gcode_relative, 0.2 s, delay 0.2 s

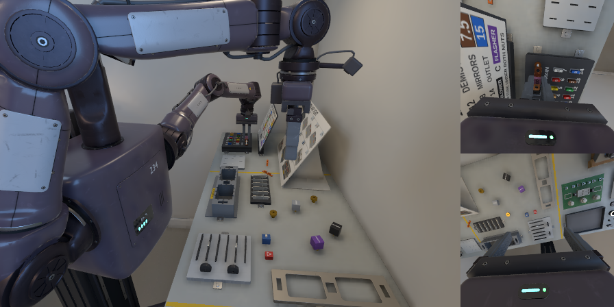R 437 81 355, 0 0 -100, 0 -100 0, 110. L 228 798 78, 0 -1 -100, -99 -14 0, 14. Base. Camera 420 -371 536, -21 88 -43, 97 23 -2

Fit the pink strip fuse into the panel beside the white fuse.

T1 G91 G1 X0.5 Y-0.1 Z-0.2
T2 G91 G1 X0.1 Y-0.3 Z0.1 A0.0 B0.0 C0.0 S0.4
